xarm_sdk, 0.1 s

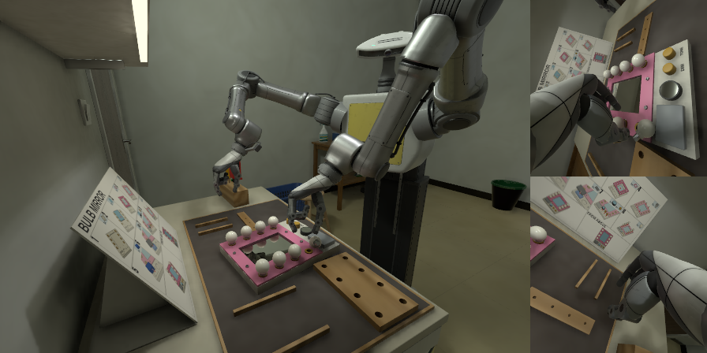R 592 -302 120, 0 0 -100, 97 -24 0, 25, tips 14 22 134, 16 79 135, 7 47 80, -11 43 71. L 564 55 98, 27 23 -93, -59 81 3, 24, tips 14 -23 134, 17 -78 135, 7 -47 80, -11 -43 71. Base. Camera 1000 444 426, -59 -75 -29, -77 63 -5
right.set_servo_cartesian([592.1, -302.1, 120.0, 179.9, 0.0, 76.1])
right.set_gripper_position(207)
right.move_thumb(13.8, 21.7, 133.9)
right.move_index(16.2, 79.4, 135.2)
right.move_middle(7.0, 46.8, 79.8)
right.move_ring(-10.7, 43.5, 71.1)
left.set_servo_cartesian([564.1, 54.5, 98.2, 178.0, 20.8, -144.7])
left.set_gripper_position(194)
left.move_thumb(14.0, -22.9, 134.0)
left.move_index(16.6, -78.3, 135.4)
left.move_middle(6.5, -47.2, 80.4)
left.move_ring(-10.8, -43.3, 71.1)
base.move(0.0, 0.0, 0.0)

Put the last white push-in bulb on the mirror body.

right.set_servo_cartesian([592.1, -302.6, 120.1, 179.9, 0.0, 76.1])
right.set_gripper_position(208)
right.move_thumb(13.8, 21.1, 134.1)
right.move_index(16.1, 79.4, 135.2)
right.move_middle(7.0, 46.8, 79.4)
right.move_ring(-10.7, 43.4, 70.9)
left.set_servo_cartesian([557.0, 57.1, 96.8, 174.6, 30.4, -144.2])
left.set_gripper_position(193)
left.move_thumb(14.3, -22.6, 134.0)
left.move_index(16.5, -78.2, 135.3)
left.move_middle(6.5, -47.4, 80.5)
left.move_ring(-10.8, -43.6, 70.7)
base.move(0.0, 0.1, 0.0)
